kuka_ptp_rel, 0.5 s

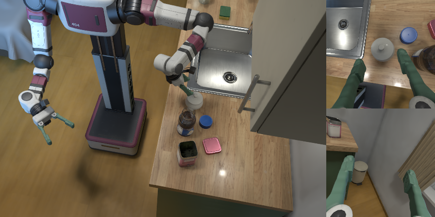R joints 25 2 66 -97 52 -91, 562 1 1080, 52 84 -14, 85 -51 11, 98. L joints -13 89 122 -120 104 137, 223 482 1084, -18 53 -83, 95 32 1, 65. Torso joints 897. Camera 1024 475 2162, -52 -6 -85, -18 98 3

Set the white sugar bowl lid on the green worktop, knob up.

R: PTP_REL {A1 -0.01, A2 -0.03, A3 0.06, A4 -0.07, A5 0.00, A6 0.05}
L: PTP_REL {A1 -3.21, A2 -2.27, A3 -2.83, A4 -3.99, A5 -3.32, A6 -2.57}
L: GRIP(38.9)
